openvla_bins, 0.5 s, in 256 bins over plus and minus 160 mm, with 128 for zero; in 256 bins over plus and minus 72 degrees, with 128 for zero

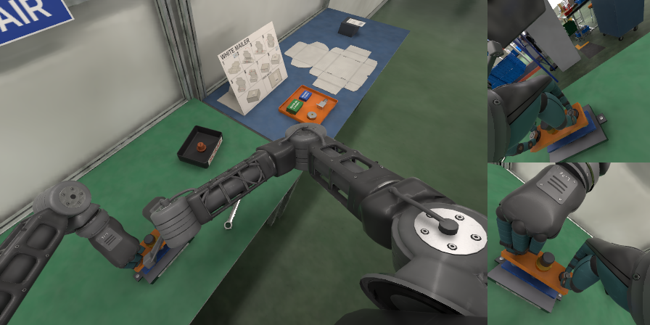R -220 175 584, 0 54 84, -80 -50 32, 6, tips 16 32 125, 16 60 125, 6 45 63, -10 43 55. L -287 247 536, 1 55 84, -80 -49 33, 5, tips 15 -32 125, 16 -60 126, 6 -45 63, -11 -43 56. Base. Camera 702, 0 -55 -83

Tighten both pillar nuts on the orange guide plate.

128 129 128 128 82 58 24 128 124 129 128 132 128 128 128 128 128 128 128 128 128 128 128 80 56 31 128 133 129 127 122 129 128 128 128 128 128 128 128 128 128
